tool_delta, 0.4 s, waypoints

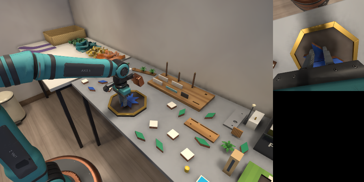R -107 597 703, 0 100 0, -66 0 75, 28. Base. Camera 637, -3 59 81, 100 5 0

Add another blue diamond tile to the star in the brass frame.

R498499505500500500497 B500500500
